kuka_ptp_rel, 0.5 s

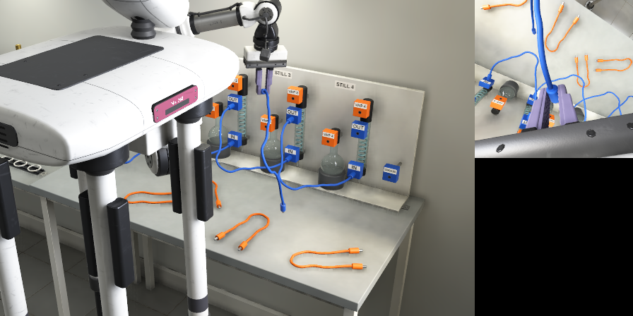R joints -55 117 59 114 -124 -106 -110, 594 -65 422, 5 6 -100, -65 76 2, 14. Torso joints 678. Base. Camera -819 -816 999, 77 46 -44, 51 -86 1

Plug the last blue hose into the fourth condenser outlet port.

PTP_REL {A1 22.02, A2 2.42, A3 6.32, A4 -9.05, A5 6.69, A6 -3.60, A7 9.04}
GRIP(0.0)
